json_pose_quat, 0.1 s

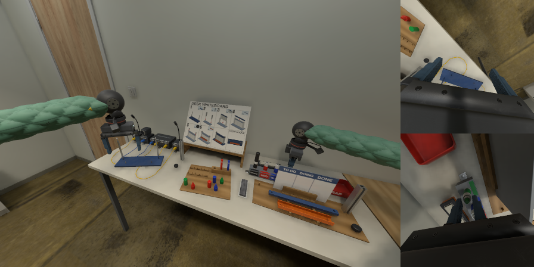R 597 -630 111, 0 0 -100, -70 71 -1, 24. L 716 186 262, 0 0 -100, 0 100 0, 110. Base. Camera 150 -24 581, 88 -21 -44, -23 -97 0
{"right": {"position": [0.597, -0.630, 0.111], "rotation": [0.001, -0.378, 0.926, -0.003], "gripper": 0.024}, "left": {"position": [0.716, 0.186, 0.262], "rotation": [0.001, 0.000, -1.000, -0.001], "gripper": 0.110}, "base": [0.000, 0.000, 0.000]}

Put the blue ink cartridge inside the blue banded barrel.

{"right": {"position": [0.596, -0.630, 0.120]}, "left": {"rotation": [0.001, 0.001, -1.000, 0.000]}}
